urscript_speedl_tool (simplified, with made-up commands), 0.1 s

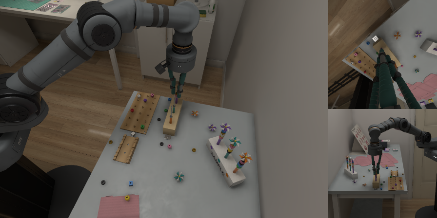R 61 533 539, 0 100 2, 98 0 -17, 18. Base. Camera 647, 1 77 64, 100 -1 0

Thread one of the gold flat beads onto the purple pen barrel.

speedl(in_tool([0.000, 0.000, 0.000, 0.00, 0.00, 0.00]), a=5)
rq_move(207)
set_base([0.000, 0.000, 0.00])
